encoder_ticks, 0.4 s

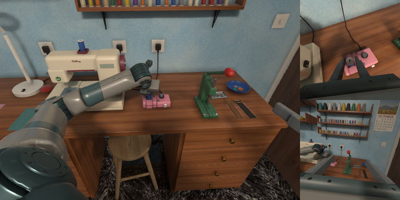R joints 39 19 -18 137 -131 69 14, 584 -18 324, 61 79 -7, 79 -62 -5, 128. L joints 35 61 -28 110 -143 88 58, 653 538 65, 53 31 -79, 51 -86 0, 41. Torso joints 594. Camera 120 59 573, 59 53 -61, 66 -75 0
2488,2267,1840,3606,561,2832,2207,128,2446,2738,1727,3297,422,3046,2713,41,594

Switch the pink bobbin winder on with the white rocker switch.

2488,2268,1841,3606,561,2832,2207,128,2449,2749,1736,3347,434,3090,2741,41,594
